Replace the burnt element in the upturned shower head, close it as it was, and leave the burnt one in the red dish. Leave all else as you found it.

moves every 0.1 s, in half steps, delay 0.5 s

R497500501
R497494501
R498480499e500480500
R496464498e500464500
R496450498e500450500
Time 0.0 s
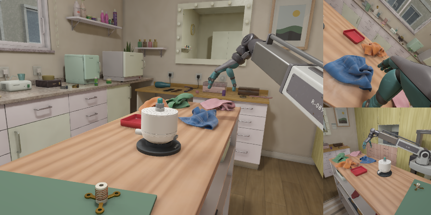C512 R568532507500600499408500540093t515490622i521603619m504605623r487605619l472601598e597489476

R497446501e500446500
R497448501e499448502
R497454501e497454501
R496462498e500462500
R498478499e501476498
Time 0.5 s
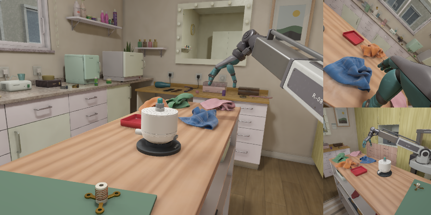C512 R568526507499600499408500540093t515490622i521603619m504605623r487605619l472601598e598485476

hold
hold
hold
hold
hold
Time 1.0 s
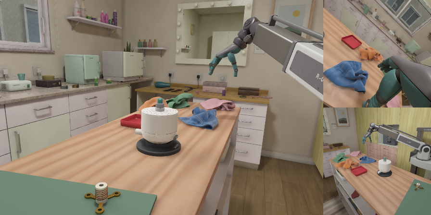C512 R568514507499600499408500540093t515490622i521603619m504605623r487605619l472601598e597473476

hold
B499501500
B498502500
B497503500
B497504500
B496505500
B495506500
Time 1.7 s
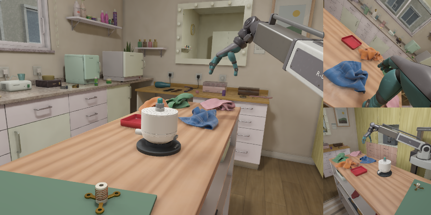C512 R569514507499600499408500540093t515490622i521603619m504605623r487605619l472601598e598472476

B494506500
B494507500
B493507500
B493508500
B493508500
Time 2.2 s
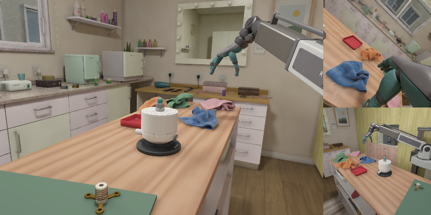C512 R569514505500600499408500540093t515490622i521603619m504605623r487605619l472601598e598472474

B493508500
R496500500 B492508500
B492508500
B493508500
B494507500
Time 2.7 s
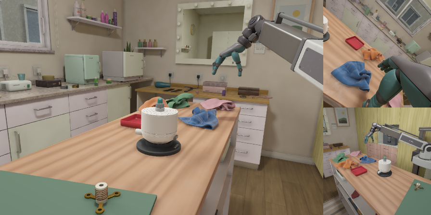C512 R571514500499600499408500540093t515490622i521603619m504605623r487605619l472601598e600472469

B494507500
B494506500
B495506500
B496505500
B497504500
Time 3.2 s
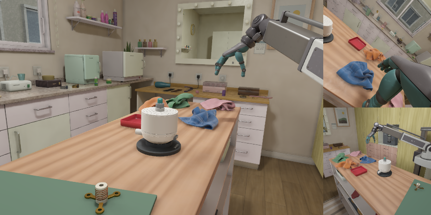C512 R573514494499600499408500540093t515490622i521603619m504605623r487605619l472601598e602472464

hold
B499501500
hold
hold
hold
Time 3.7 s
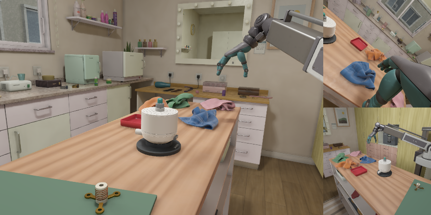C512 R574514491499600499408500540093t515490622i521603619m504605623r487605619l472601598e603472460

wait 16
Rm500499500
Ri498500500m500485501r500493502l500498501
Ri496500500m500461494r500464501l501481507
Ri495500500m501442477r501442485l504457503
Rm502447465r503438464l509439482
Rm502469470r504459461l509450468
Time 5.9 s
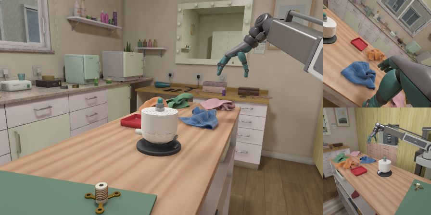C512 R574514490499600499408500540093t515490622i521603619m504605623r487605619l472601598e603472459

Ri499500500m501488483r503482471
Rm501497493l503492483
Rl502498494
R489496492
R474492477500504500500r500500498l501500498
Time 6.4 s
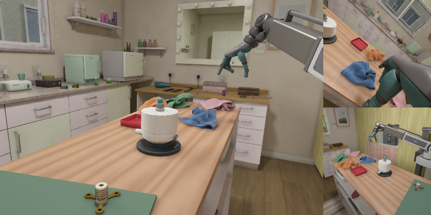C512 R574514490499600499408500540068t515490622i516603619m505543598r489541600l477549597e603472459

R455486457500506500500t500504500i500497501
R435482440500508500500t500508500i500494502
R422480429500510500500t500510500i499491503
R416478423500512500500t500511500i499490503
R417478421500512500500t500510496i499489497
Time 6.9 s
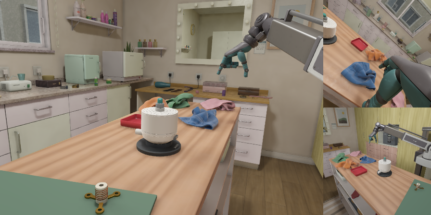C512 R573514489499600499409500540065t515490622i516603619m506537587r491531580l481532572e603471458

R417478421500510500500t500512489i500489491
R417478421500510500500t500510487i501489485
R416480423500510500500t501509488i502490486
R416480423500510500500t501508492i502490491
R416480423500512500500t501509495i501494497
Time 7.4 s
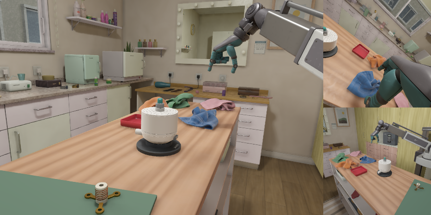C512 R555509472500600500413500548048t515502622i515593621m506537587r491531578l481533571e589468442

R417478421500512500500t500505497
R417480421499510502500t500504498i500497500
R420480425499510502500t500503499i500495498r500500499
R422482429499510502500t501512497i502486495m500498496r500499496l501499497
R435486443500508500500t500502499i500498499m499500500r500500499l501500500
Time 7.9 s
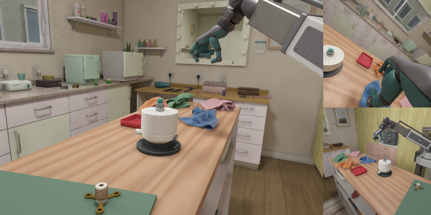C512 R535503452500600500418500557023t516518606i517576605m506537587r491531578l481533571e570464421

R454490459500506500500t500499500i499503501m500500501
R472494476t500495501i499507503
R484498487r500500501
R493500496
hold
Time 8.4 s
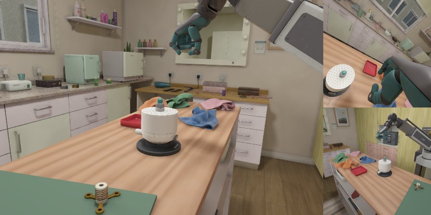C512 R514498432500600500424500565008t517528603i518566603m507536585r491531577l482532569e553460401

hold
hold
hold
hold
hold
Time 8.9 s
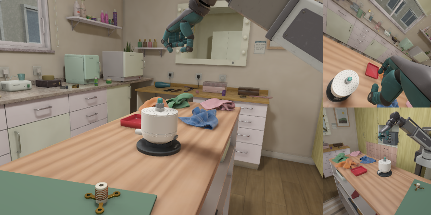C512 R509497427500600500425500566015t517524604i517572605m507536587r491531578l482532570e547459395

hold
hold
R497502501
R496502503
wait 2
R498502499
R493514496
R487530495
R478552490
R472570485
R467582482
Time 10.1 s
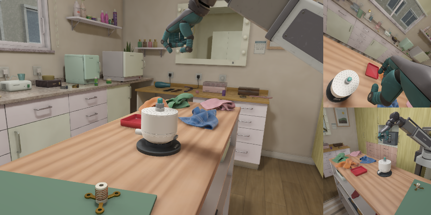C512 R509497427500600500425500566015t517524604i517572605m507536587r491531578l482532570e546459395

R465586481
R468578483
R473566483
R481546490
R488530493
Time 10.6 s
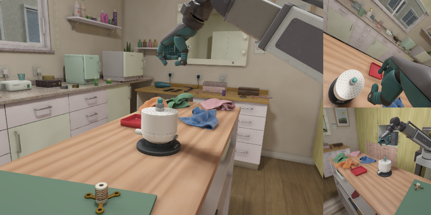C512 R504509424500600500425500566015t517524604i517572605m507536587r491531578l482532570e544468393

R492518498
R496510500
R497504501
hold
hold
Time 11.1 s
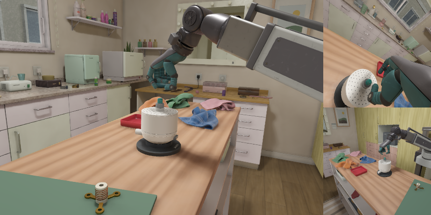C512 R498526420500600500425500566015t517524604i517572605m507536587r491531578l482532570e539483389

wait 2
R500516500
R501530498t500501500i500498500
R501534498t500505500i500495499
R500530500
R500520500i501495499
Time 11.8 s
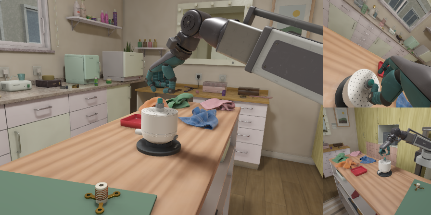C512 R497528420500600500425500566015t517524604i517572605m507536587r491531578l482532570e538485388

R499512502i501496500
R499506502t501502500i501496500
Ri500496500
Rt500503500i500495499
Rt500503500i501495499
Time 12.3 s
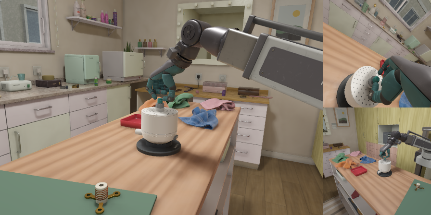C512 R498534419500600500425500566009t517528604i518568605m507536587r491531578l482532570e538491387

Rt500504500i501498499
Rt500504500i500501500
Rt501504498i501494497m500500498r500499498l500500499
Rt501510494i502487492m500498496r500499496l501499496
Rt502515490i504482488m500498496
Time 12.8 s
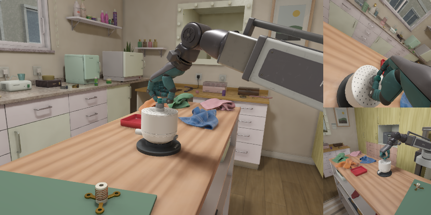C512 R498535419500600500425500566003t518531604i518562604m507536587r491531578l482532570e539492387

Rm500498496r500499496l502499496
R499498502t502517491i504483489m500498496r500499496l502500496
R499492502m500498496r500499496l502500496
R499486502t502517490m500499496r500499496l501500496
R499484502i504483488m500499496r500499496l501499496
R500486500m500499496r500499496l500499496
